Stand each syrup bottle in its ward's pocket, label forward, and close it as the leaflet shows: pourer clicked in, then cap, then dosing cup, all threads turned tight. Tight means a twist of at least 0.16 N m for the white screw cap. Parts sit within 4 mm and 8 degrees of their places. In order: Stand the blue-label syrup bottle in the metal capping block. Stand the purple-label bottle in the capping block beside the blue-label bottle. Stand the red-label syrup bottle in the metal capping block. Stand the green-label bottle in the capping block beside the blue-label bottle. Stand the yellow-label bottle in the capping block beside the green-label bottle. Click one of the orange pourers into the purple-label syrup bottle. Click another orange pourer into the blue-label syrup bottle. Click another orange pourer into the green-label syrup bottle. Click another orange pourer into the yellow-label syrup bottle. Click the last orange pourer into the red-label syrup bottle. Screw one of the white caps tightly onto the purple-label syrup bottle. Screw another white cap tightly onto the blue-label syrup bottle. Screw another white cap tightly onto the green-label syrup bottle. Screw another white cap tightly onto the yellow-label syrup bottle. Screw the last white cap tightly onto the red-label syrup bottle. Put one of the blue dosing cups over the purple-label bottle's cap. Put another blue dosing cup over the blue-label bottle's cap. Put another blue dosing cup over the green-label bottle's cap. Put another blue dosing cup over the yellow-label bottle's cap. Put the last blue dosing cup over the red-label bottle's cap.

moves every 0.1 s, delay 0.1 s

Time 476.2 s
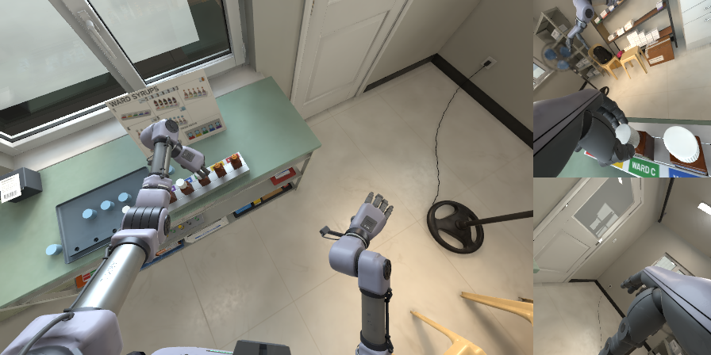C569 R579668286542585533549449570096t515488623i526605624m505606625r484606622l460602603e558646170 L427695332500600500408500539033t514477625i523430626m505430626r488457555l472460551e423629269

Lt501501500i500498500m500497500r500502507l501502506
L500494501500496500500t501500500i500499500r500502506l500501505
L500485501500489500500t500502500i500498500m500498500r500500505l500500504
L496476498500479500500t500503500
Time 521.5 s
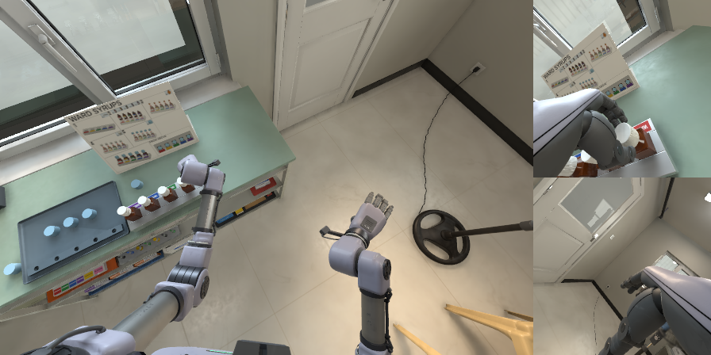C569 R579668286542585533549448570096t515488623i526605624m505606625r484606622l460602603e557646170 L428695334501600500571499429039t515480624i523426625m505427625r489460566l473462559e447649235

L499499502499444501500
L499499501499444501500
L499498501499443501500
L499498501498444501500
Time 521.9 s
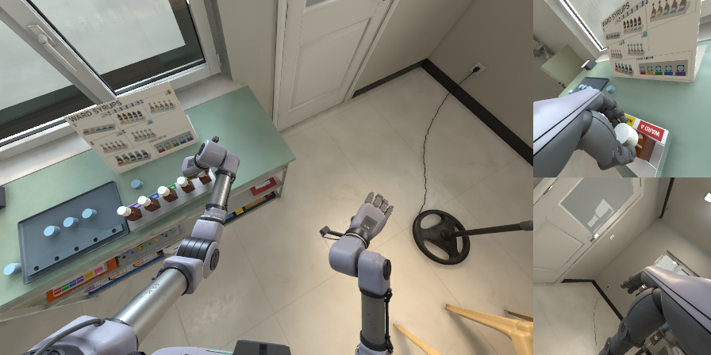C569 R579668286542585533549448570096t515488623i526605624m505606625r484606622l460602603e557646170 L428695335502600501600498504039t515480624i523426625m505427625r489460566l473462559e453641254

L499498501498444501500
L499498501499448501500
L499498499499467500500
hold
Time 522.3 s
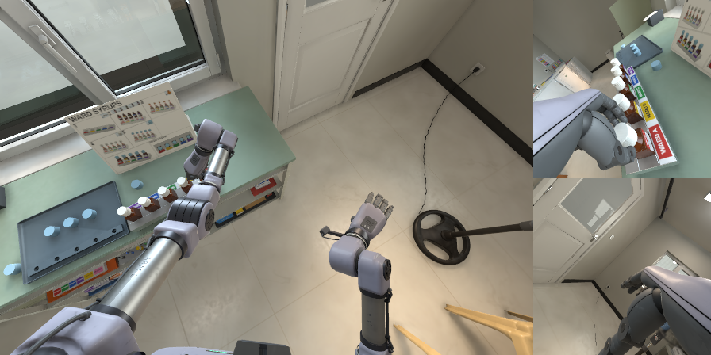C569 R579667286542585533549448570096t515488623i526605624m505606625r484606622l460602603e557646170 L428695335500600501568499574039t515480624i523426625m505427625r489460566l473462559e451624276

hold
L500499499499500500500
hold
Lt500499500i500501500m500502500
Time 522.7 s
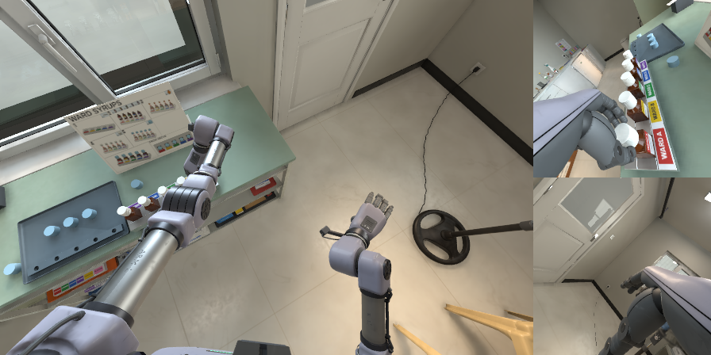C569 R579668286542585533549449570096t515488623i526605624m505606625r484606622l460602603e558646170 L428695335500600500559500581039t515480624i523426625m505427625r489460566l473462559e450620280

L500500500500502500500t500495500i500505500m500505500
L500500500500505500500t500492500m500505500
L500501500500510500500t500494500i500505500m500505500
L501501500500516500500i500505500m500501500
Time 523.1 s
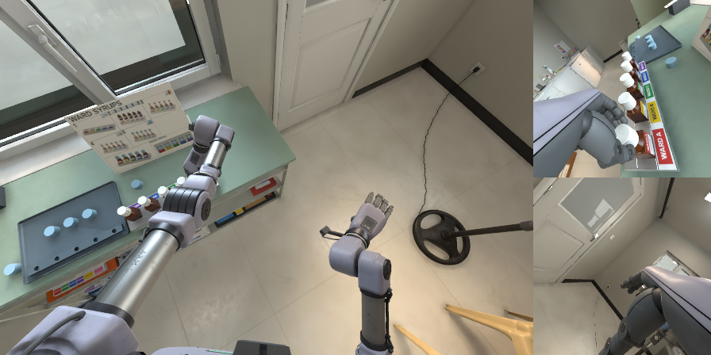C569 R579668286542585533549449570096t515488623i526605624m505606625r484606622l460602603e558646170 L428694335500600500562500579031t515476624i523430625m505430625r489460566l473462559e450621279

L501501500500530500500t500503500i500505500
L502501500500544500500t500495499i500502499m500504499
L502502499500552500500t501487497i500504499m500507498r500500497l500500498
L501501499501554500500t501481495i500505498m500508497
